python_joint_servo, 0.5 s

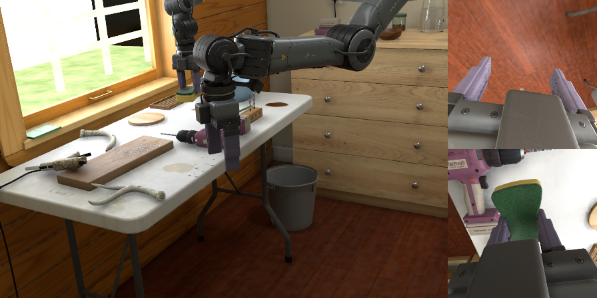R joints 69 56 -86 88 -76 -11 73, 481 -377 908, 0 0 -100, 73 -68 0, 43. L joints 45 10 13 56 -9 -102 -7, 644 400 963, 0 0 -100, 0 -100 0, 94. Torso joints 659. Base. Camera 978 1379 1362, -30 -89 -35, -94 35 -7
right.servo_j([1.202, 0.983, -1.493, 1.529, -1.328, -0.190, 1.267])
right.gripper.move(0.043)
left.servo_j([0.782, 0.175, 0.218, 0.981, -0.151, -1.780, -0.129])
left.gripper.move(0.094)
torso.move(0.659)
base.move(0.000, 0.000, 0.000)

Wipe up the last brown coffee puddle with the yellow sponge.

right.servo_j([1.201, 0.983, -1.493, 1.530, -1.327, -0.190, 1.267])
right.gripper.move(0.041)
left.servo_j([0.783, 0.176, 0.217, 0.980, -0.151, -1.780, -0.129])
base.move(-0.108, -0.116, 0.083)
